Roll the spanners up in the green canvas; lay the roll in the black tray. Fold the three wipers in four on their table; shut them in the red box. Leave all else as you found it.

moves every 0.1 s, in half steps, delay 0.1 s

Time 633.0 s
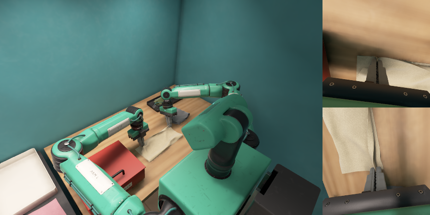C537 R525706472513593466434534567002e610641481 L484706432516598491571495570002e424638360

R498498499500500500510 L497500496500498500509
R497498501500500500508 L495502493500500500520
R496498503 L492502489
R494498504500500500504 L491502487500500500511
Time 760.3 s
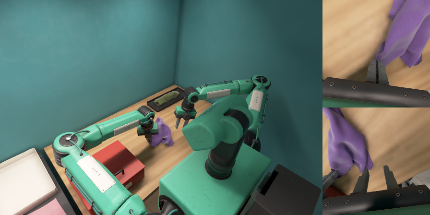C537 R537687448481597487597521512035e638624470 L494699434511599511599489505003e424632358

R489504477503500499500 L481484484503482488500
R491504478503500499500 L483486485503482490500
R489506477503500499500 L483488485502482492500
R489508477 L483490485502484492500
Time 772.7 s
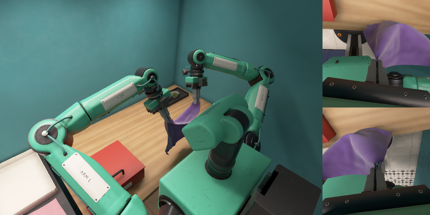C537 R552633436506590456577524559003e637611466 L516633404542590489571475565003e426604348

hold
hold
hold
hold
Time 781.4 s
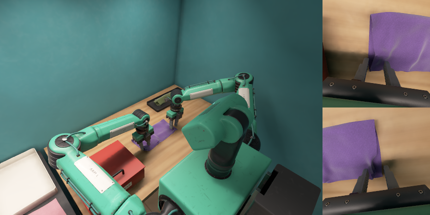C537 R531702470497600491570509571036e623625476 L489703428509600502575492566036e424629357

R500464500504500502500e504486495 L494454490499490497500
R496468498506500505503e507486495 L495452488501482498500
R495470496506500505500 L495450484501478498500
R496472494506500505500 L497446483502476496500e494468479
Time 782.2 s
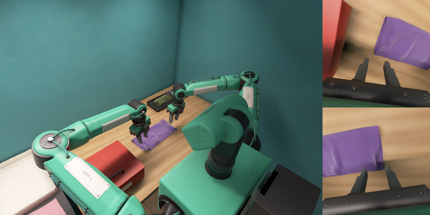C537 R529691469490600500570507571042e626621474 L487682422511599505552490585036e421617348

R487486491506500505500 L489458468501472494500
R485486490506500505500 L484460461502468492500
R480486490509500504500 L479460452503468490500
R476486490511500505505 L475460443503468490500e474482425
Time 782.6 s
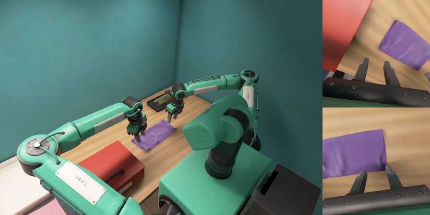C537 R526688468487599505570505572045e624619475 L483673414515598509532486594036e416613337

R472488489509502504500 L470462434502468492500e474482416
R471490486509502504503 L466466432502468492500e476490413
R470492488509500504500 L466470430500468491500
R470492488509500504500 L465476431500468491500
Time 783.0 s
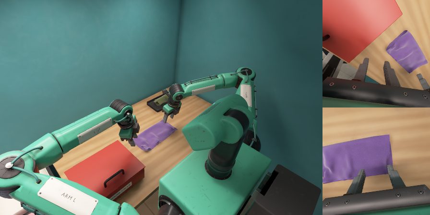C537 R520686466484598512570503571053e618616475 L476666400518597515507484598036e410610317

R471494486509500504500 L466482434501468489500
R474494485508500506504e469482500 L468488438503468490500
R475496483506500505500 L470494438502470487500
R476500481507500504500 L470498438499472484500e493524405
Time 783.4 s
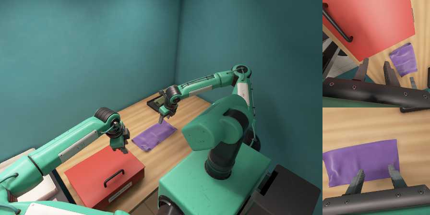C537 R514685463480596518570501571057e612613476 L469663387521595521482483597036e407614297

R474504481507500504500 L470502438501472480500
R474504481505500504500 L468502438501472480500
R475502479505500504500 L468504438501474480500
R477504480505500504504 L470504443500474482500
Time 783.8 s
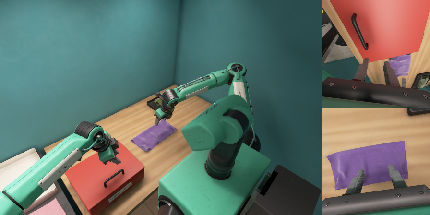C537 R508687459478595522570500571057e605611476 L462664374530591527460487591036e407622274

R479504483505500504500 L475504447500474482500
R483504485505500504500 L479502456500474482500
R487502489506500505500 L485502471502474483500
R491500491506500505500 L491500482502474483500
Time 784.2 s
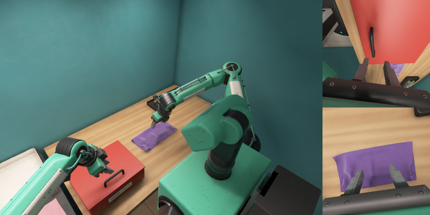C537 R504688456475593526570499571061e599611477 L457665365537587534442493581036e411630258

L497498492501484489500
hold
hold
R502500501
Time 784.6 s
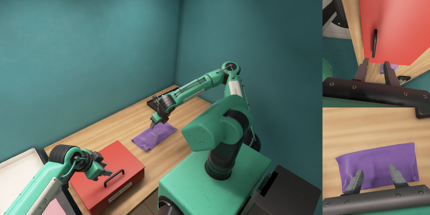C537 R503688456474593527570499571061e599611477 L456665364538585537436496576036e412632254

L503500499500500500500
R502500501
R504500502 L501498498
hold
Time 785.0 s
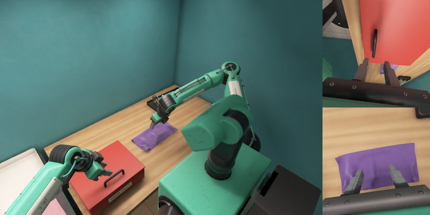C537 R503688456474593527570499571061e599611477 L456665364538585537436496576036e413632254

L503498499
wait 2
R501506498
R498516499
R496528500501500503500e486504502
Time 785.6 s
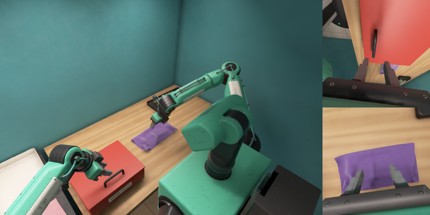C537 R503689456474593527570499571061e598612477 L456665364538585537436496576036e412632254

R496534500503502504500e482510505
R496536498e483518507
R498536499501500503500e486522506
R499538502501500503500e488524507
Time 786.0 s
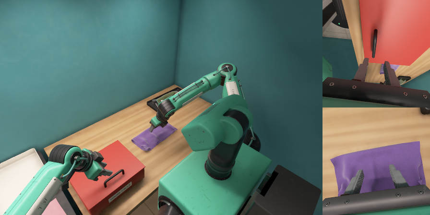C537 R502695456473592529571499571061e595613478 L456665364538585537436496576036e412632254

R500536500501500503500e488522507
R501534498e488518505
R503528499e489518504
R502520501e492512503
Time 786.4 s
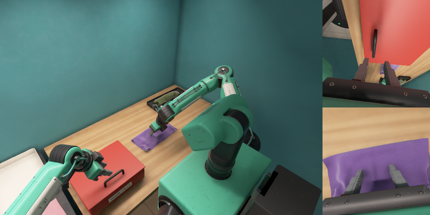C537 R501705456472591529571500571061e593619479 L456665364538585537436496576036e413632254

R502514501
R503508499
hold
R503500499500500500494
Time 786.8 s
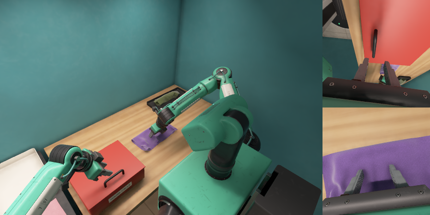C537 R501707457471591529571500571061e592619480 L456665364538585537436496576036e413632254

hold
hold
R501500498500500500497
hold
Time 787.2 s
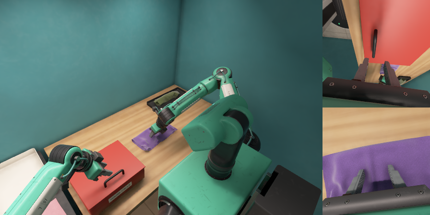C537 R501707457471591529571500571052e592620480 L456665364538585537436496576036e412632254

hold
R503500499500500500494
hold
hold
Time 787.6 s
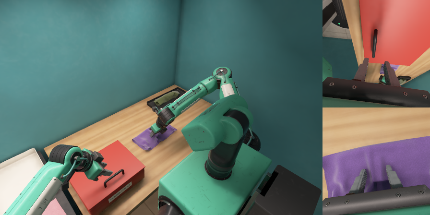C537 R501707457471591529571500571046e592620480 L456665364538585537436496576036e412632254

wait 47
R503502499500500500494
R503500499
hold
R502500501500500500497
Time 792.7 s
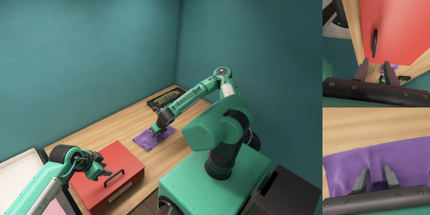C537 R501707456471591529571500571040e593620480 L456665364538585537436496576036e412632254

hold
hold
R503500499500500500494
hold
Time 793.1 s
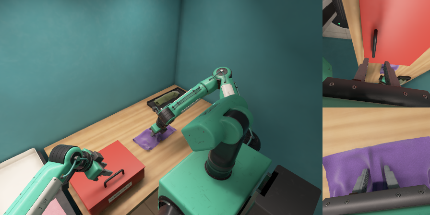C537 R501707457471591529571500571031e593620480 L456665364538585537436496576036e412632254

R503502499500500500497
hold
hold
R502500501500500500494
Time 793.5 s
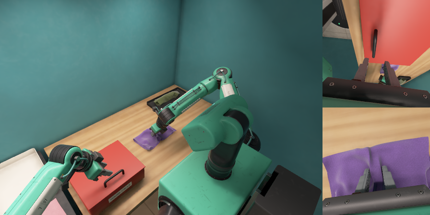C537 R501707457471591529571500571028e593620480 L456665364538585537436496576036e412632254

hold
R501500498500500500497
R501500498
hold
